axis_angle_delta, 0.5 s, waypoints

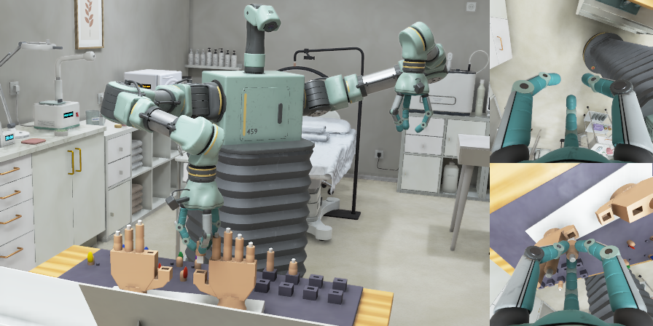R 544 -398 175, 0 0 -100, -99 11 0, 13, tips 0 -12 146, 12 8 146, -15 9 146. L 418 279 389, 0 0 -100, 0 -100 0, 39, tips 0 27 147, 24 -14 147, -24 -14 147. Base. Camera 1745 -935 653, -86 46 -22, 46 89 4

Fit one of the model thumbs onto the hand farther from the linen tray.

right position: 0.2 0.0 -1.9; rotation: 0.36 0.17 0.92 1.0; gripper: 0.0; thumb: 0.0 1.7 -0.9; index: -1.9 -1.0 -1.2; middle: 2.1 -1.5 -1.5
left gripper: 4.0; thumb: 0.0 0.0 0.0; index: 0.0 0.0 0.0; middle: 0.0 0.0 0.0
base: 0.0 0.0 0.0
